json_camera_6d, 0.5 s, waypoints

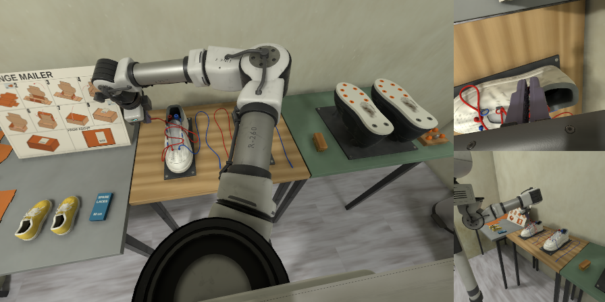R -279 -113 669, -1 28 96, -20 -94 27, 4. Base. Head -9 54. Camera 618, 0 -59 -80
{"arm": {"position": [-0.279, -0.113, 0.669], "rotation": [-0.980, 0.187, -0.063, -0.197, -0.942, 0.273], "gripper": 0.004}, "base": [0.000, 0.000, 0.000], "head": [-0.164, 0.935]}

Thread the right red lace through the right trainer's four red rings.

{"arm": {"position": [-0.376, -0.171, 0.561], "rotation": [-0.876, 0.428, -0.221, -0.481, -0.809, 0.338], "gripper": 0.000}, "base": [0.000, 0.000, 0.000], "head": [-0.157, 0.929]}
